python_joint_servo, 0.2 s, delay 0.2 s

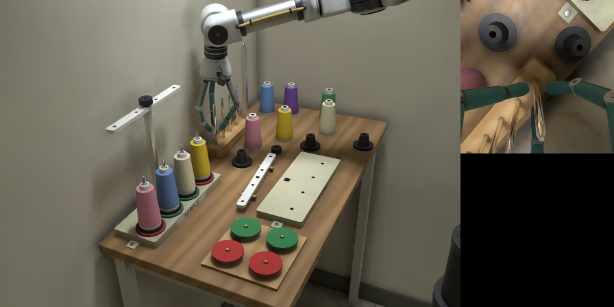R joints 73 26 -89 61 77 -74 22, 726 -215 91, 6 1 -100, 96 26 6, 23, tips 0 -18 199, 16 9 199, -15 9 200. Torso joints 460. Base. Camera -1 799 714, 48 -72 -50, -84 -54 -4
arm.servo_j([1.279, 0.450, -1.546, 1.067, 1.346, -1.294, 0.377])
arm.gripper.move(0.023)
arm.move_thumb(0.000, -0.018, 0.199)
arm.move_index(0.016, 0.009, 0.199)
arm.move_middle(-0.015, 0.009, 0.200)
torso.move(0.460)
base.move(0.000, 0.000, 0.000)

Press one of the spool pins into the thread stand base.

arm.servo_j([1.268, 0.446, -1.548, 1.060, 1.338, -1.280, 0.377])
arm.gripper.move(0.014)
arm.move_thumb(0.000, -0.014, 0.199)
arm.move_index(0.011, 0.006, 0.200)
arm.move_middle(-0.011, 0.007, 0.200)
